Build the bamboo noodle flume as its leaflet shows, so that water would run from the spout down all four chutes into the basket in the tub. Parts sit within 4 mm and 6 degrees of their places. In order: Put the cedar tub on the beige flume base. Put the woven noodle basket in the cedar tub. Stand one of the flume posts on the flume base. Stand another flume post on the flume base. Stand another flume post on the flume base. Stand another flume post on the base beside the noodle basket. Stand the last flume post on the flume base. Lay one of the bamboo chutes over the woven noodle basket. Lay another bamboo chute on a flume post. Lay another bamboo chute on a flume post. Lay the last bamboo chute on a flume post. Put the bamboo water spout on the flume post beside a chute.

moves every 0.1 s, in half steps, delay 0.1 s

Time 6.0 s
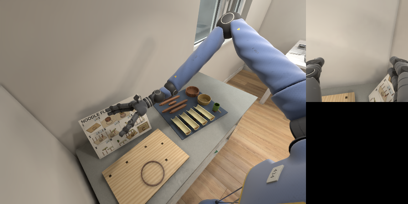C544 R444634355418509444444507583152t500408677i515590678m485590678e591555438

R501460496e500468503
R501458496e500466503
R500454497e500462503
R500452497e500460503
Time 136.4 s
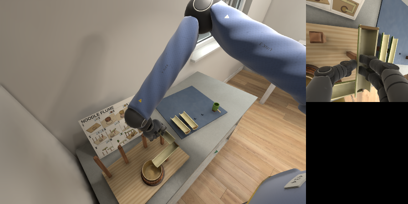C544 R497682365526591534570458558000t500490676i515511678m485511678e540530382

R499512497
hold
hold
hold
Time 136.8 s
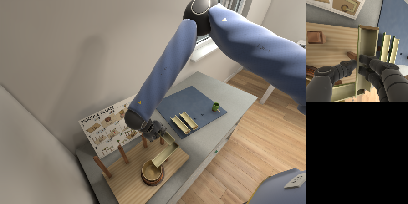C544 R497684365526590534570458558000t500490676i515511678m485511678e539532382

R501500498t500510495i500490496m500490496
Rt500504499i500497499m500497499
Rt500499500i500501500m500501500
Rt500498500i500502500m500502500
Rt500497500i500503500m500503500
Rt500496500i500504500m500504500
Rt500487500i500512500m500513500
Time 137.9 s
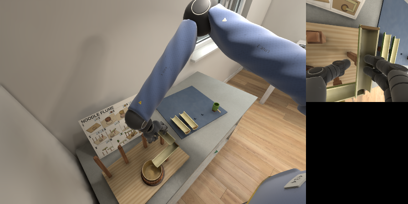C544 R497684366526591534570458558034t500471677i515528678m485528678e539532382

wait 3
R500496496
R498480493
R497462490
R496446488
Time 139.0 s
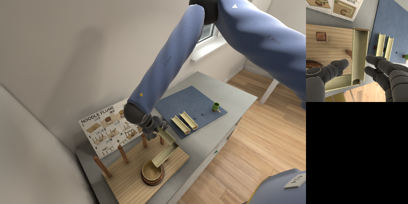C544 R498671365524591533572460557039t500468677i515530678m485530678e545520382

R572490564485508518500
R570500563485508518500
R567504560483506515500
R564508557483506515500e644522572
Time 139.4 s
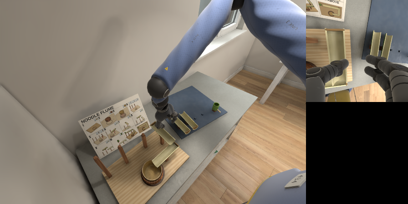C544 R512668378514597521579476557039t500468677i515530678m485530678e574517400

R566512557485508516500e648526566
R567516560485508516500e652538561
R569520561483508517500e658544552
R569524561481508516500
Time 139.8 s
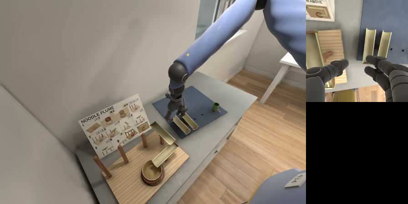C544 R526671390503599510583492555039t500468677i515530678m485530678e605522414

R569528561483508517500
R569532561483508517500
R570538563481508516500e651566515
R575546567479508516500e645570506
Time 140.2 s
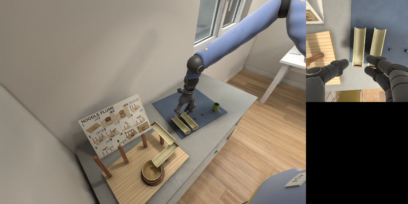C544 R541678403491600496586510549039t500468677i515530678m485530678e639533421

R575554567478510517500
R565562555481508516500e612588498
R549564540487506512500e574576498
R525554518493504506500e538566502
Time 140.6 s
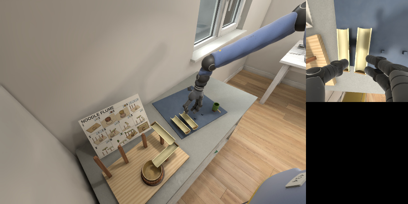C544 R555690417479596482587527541039t500468677i515530678m485530678e666549421

R506540500e518556505
R498520493e509536504
hold
hold
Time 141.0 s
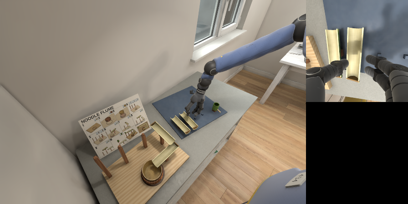C544 R559699419476595479587531539039t500468677i515530678m485530678e671560422

hold
R500516494t500504500i500495500m500496500e503528503
R499536491t500505500m500495500e502550505
R499546491t500505500i500495500m500495500e502558505
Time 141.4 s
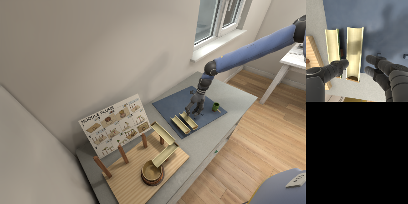C544 R559700419476595479587531539037t500469677i515529678m485529678e672561422

R498542493t500505500i500494500m500495500e507558503
R500534494t500505500i500495500m500495500e504546501
R500526494t500505500i500494500m500495500e504534501
R500512496t500505500i500494500m500495500e502518501
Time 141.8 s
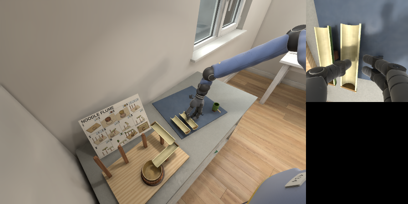C544 R558710417476595479587531539023t500476677i515522678m485523678e672572423

R500502496t500505500i500494500m500495500e504512500
Rt500505500i500494500m500495500e504508500
Rt500505500i500494500m500495500
Rt500505500i500494500m500495500
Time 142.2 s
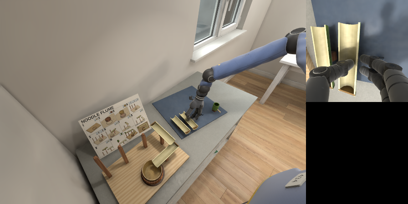C544 R558712417476595479587531539009t500483677i515514678m485516678e673575423

Rt500505500i500494500m500495500
Rt500505500i500495500m500494500
Rt500499500i500499499m500494500
Rt500505497i500494497m500496498
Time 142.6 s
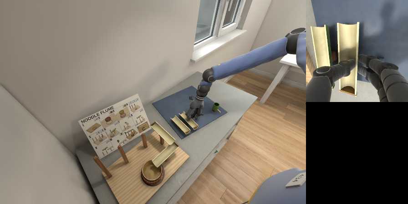C544 R558712417476595479587531539001t500487677i515510679m485511679e673575423

Rt500512494i500490495m500493496
Rt500517492i500487494m500491494
R499496497i500488495m500490495
R499486497
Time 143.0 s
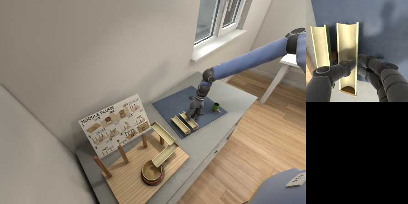C544 R558712417476595479587531539000t500488676i515509678m485510678e673575423

R499474497e511500498
R501466498e517502496
R501466496e510498495
R499468497e510494497
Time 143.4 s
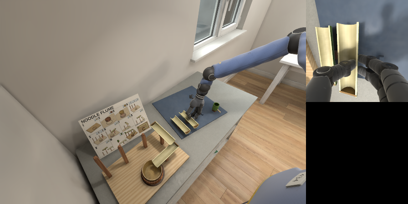C544 R558707417476595479587531539000t500488676i515509678m485510677e675574422

R499472497e507490498
hold
hold
hold
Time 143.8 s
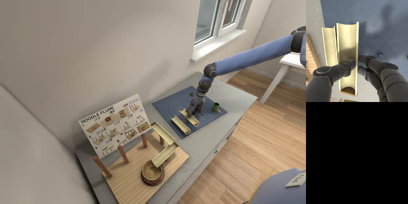C544 R558703417476595480587531539000t500488676i515509678m485510677e676573421

hold
R497478497
R491460490501504498500
R474450477501514496500
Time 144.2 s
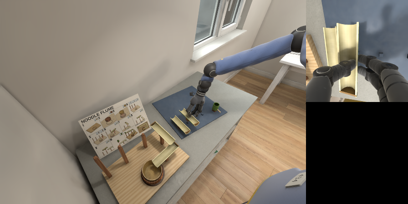C544 R558701417475595479587531539000t500488676i515509678m485510677e676572421

R456446464501522496500
R435436452502532494500e453474512
R422432442500538494500e432468515
R412430434500542494500e421468517
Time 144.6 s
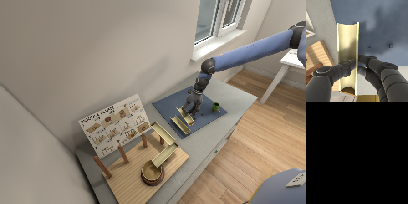C544 R547689409476596485594527521000t500488676i515509678m485510677e671568423

R411432431502544494500e411468515
R409434431501544496500e397468512
R407440430501544496500e391464510
R403440429501544498500e381462504
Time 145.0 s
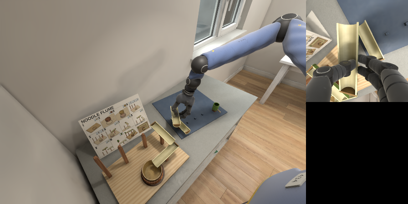C544 R526674394476597495596523487000t500488676i515509678m485510677e645558427

R404446427503544499500e372466498
R403448424502544501500e367464490
R401452423501546503500e365466483
R401458423501546503500e361466472
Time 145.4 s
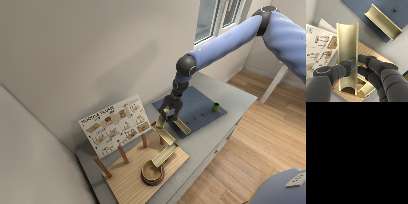C544 R507665381476597503589523460000t500488676i515509678m485510677e623551426

R401462423501544503500e359472465
R402472426502542505500e362478458
R407480430502540505500e370484454
R426502442502532505500e395502462
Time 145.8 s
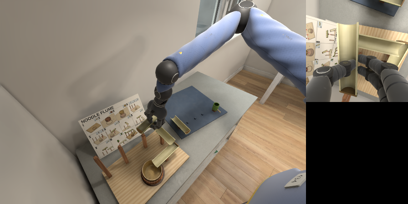C544 R486658366476596512571526434000t500488676i515509678m485510677e592544418

R446518456502524505500e423516473
R473530477501514503500e456524487
R493530491
R500518500
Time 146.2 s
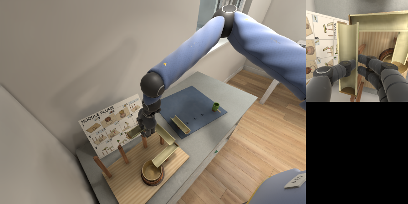C544 R476663359477596516559527424000t500488676i515509678m485510677e573546411

hold
hold
hold
R498508495
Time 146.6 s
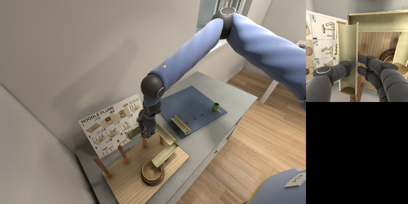C544 R476664359477596516560527425000t500488676i515509678m485510677e573547412

R497516497498500499500
R499516497
R499510497
R500508496
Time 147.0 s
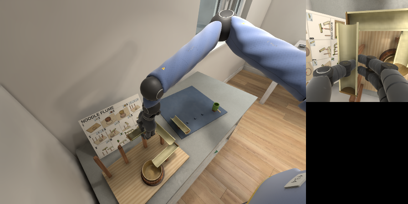C544 R476667359477596515560526424000t500488676i515509678m485510677e572549412

R500506496
hold
hold
hold
R501506498501500498500
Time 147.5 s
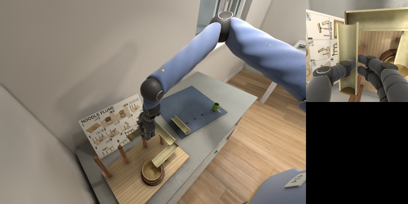C544 R476669359477596516560527424000t500488676i515509678m485510677e572550412

R501512498
R500514496
R500510496
hold
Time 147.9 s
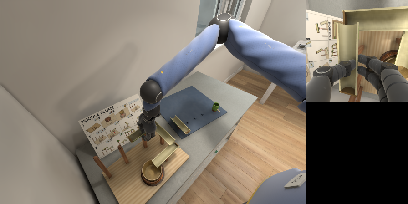C544 R476672359478596516560526424000t500488676i515509678m485510677e571552412

hold
R501502498
hold
hold
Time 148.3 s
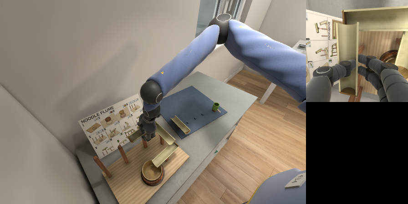C544 R476672359478596516560526424000t500489676i515509678m485510677e571552412

Rt500510496i500491497m500492497
Rt500504499i500497499m500497499
Rt500499500i500501500m500501500
Rt500498500i500502500m500502500
Rt500497500i500503500m500503500
Rt500496500i500504500m500504500
Rt500491500i500510500m500508500
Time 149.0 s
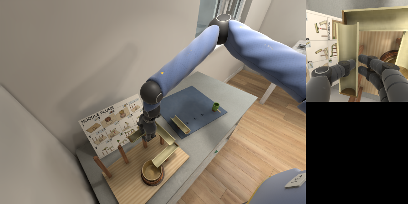C544 R476672359478596516560526424005t500485676i515512678m485513678e571553412

Ri500508500
Rt500496500
hold
hold
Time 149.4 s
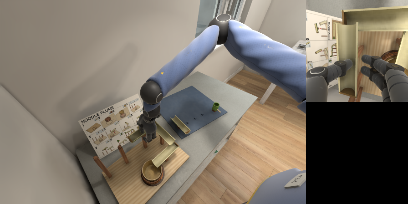C544 R476672359478596516560526424020t500478676i515520678m485521678e571553412

hold
R499494497
R501482496
R503468497
R503454497e511468498
R503448499
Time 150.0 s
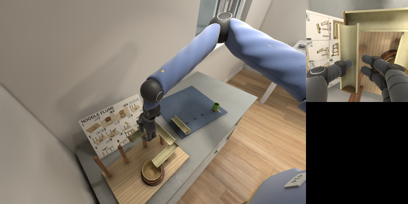C544 R477669359478596516560526424020t500478676i515520678m485521678e572551412

R503452499e511460494
R503468499501500498500e505464491
R501480498e504478495
Re504496501
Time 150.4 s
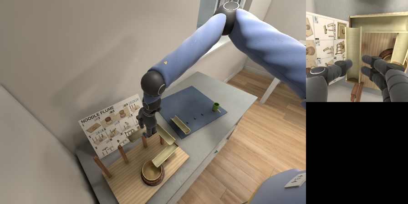C544 R477660360478596516560526425020t500478676i515520678m485521678e574541410

hold
hold
R509500504502492501500t500495500i500505499m500505500
R521500512503484499500t500491500i500510499m500509500
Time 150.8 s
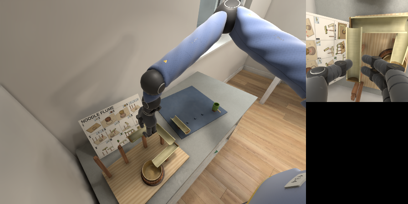C544 R477659360478596516560526425020t500478676i515520678m485521678e574540410

R535500526501476498500i500509500
R547502535501468496500m500505500
R561506549503460497500e595508536
R571510555505452498500
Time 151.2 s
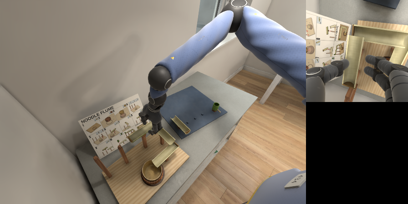C544 R484660365477596513572526436037t500469676i515529678m485529678e584541415

R580516560503448497500
R583522562501446496500
R586530567501446498500e642534531
R587536570498444499500e643536523
